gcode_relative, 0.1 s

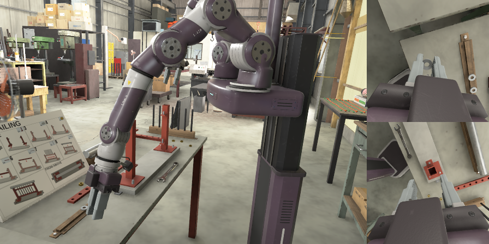R 300 -416 390, 18 30 -94, 85 -53 0, 50. L 485 315 95, 21 21 -95, 70 -71 -1, 21. Base. Camera 287 978 527, -4 -97 -24, -100 3 5

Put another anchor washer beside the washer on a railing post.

T1 G91 G1 X0.6 Y2.9 Z0.8
T2 G91 G1 X0.6 Y2.2 Z-1.1 A-0.2 B0.0 C0.0 S0.0
M100 (base) -0.3 24.1 2.6
